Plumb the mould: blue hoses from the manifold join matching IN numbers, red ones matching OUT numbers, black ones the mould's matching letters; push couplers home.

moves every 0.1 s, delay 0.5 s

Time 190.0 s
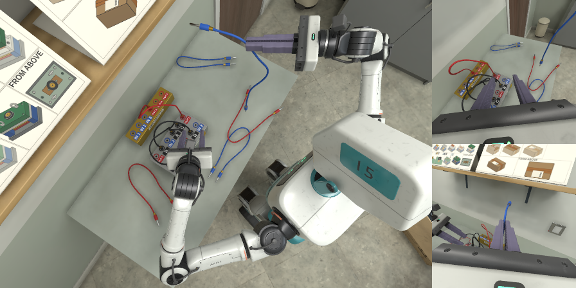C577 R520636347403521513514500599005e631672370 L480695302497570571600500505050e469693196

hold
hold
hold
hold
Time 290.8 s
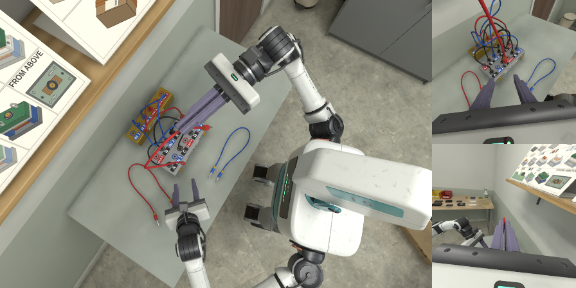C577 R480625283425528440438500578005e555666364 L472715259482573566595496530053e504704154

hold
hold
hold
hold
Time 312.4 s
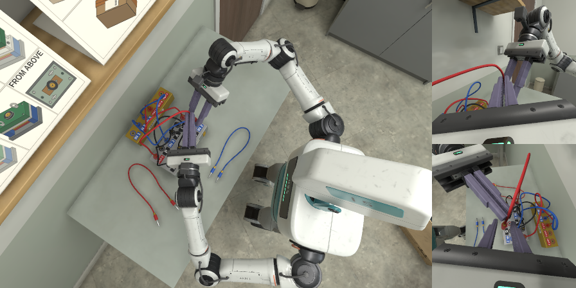C577 R480697313464583457431507572036e557685373 L478682314497511599599485505005e495717187

hold
hold
hold
hold
hold
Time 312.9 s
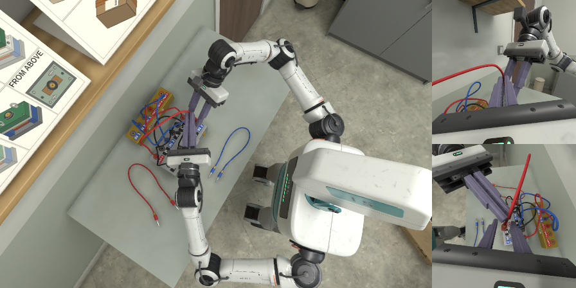C577 R480697313464583457431507572036e556685373 L478682314497511599599485505005e495717187

L500500500500500500517
hold
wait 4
L500500498
L500499493
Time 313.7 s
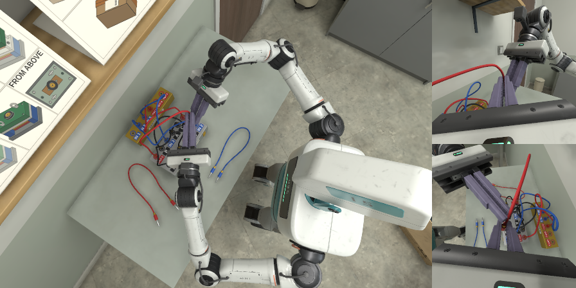C577 R480697313464583457431507572013e556685373 L478682314497511599599485505005e495717187

L501498486498500500500
L501497479495500501500
L501497478492501502500
L500499481487502504500
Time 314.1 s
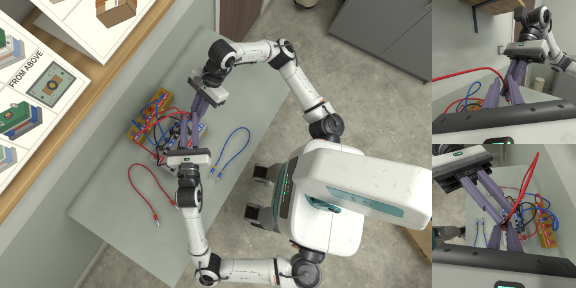C577 R480697313464583457431507572013e556685373 L478682314497511599599485505022e495717187

L500499483483502505500
L500499483482501505500
L500499484482501505500
L500499484482501504500
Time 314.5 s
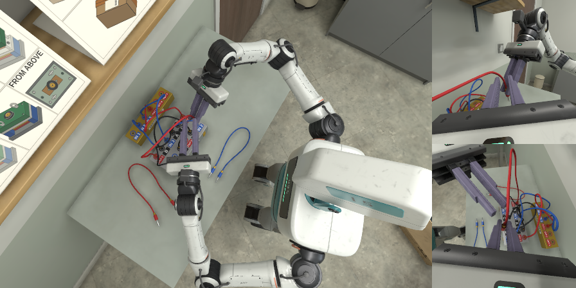C577 R480697313464583457431507572013e556685373 L479682307497516599599486505022e495716183

L500498487485501504500
L501499491489501503500
L501500495494501501500
L500500498498500500500
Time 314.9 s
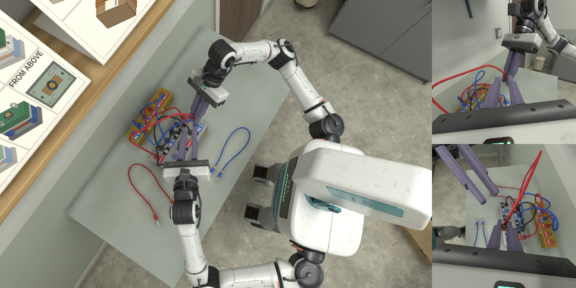C577 R480697313464583457431507572013e556685373 L479681299497539592600494506022e494703180

hold
hold
hold
hold
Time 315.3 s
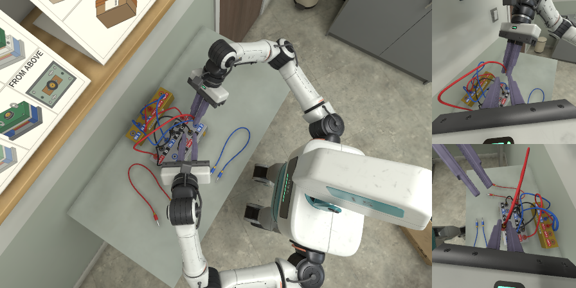C577 R480697313464583457431507572013e556685373 L479680294496557582600500505022e494691183

R499500501 L500500499500500500528
R498499506500502500500 L499501495500499500500
R495498513500503501500 L498503488499497500500
R489495524500506502500 L497505477498494500500
